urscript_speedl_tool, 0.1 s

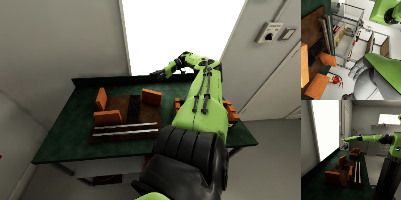R 19 387 597, -92 32 22, -25 -4 -97, 43, tips 15 18 124, 21 76 125, 4 75 125, -12 76 121. Base. Head -60 45. Camera 622, 0 70 71, 100 0 0

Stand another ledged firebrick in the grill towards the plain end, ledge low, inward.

speedl(in_tool([0.003, 0.002, -0.002, 0.00, 0.00, 0.00]), a=5)
rq_move(142)
set_thumb([0.000, 0.000, 0.000])
set_index([0.000, 0.000, 0.000])
set_middle([0.000, 0.000, 0.000])
set_ring([0.000, 0.000, 0.000])
set_base([0.001, 0.000, -0.01])
set_head([0.00, 0.00])
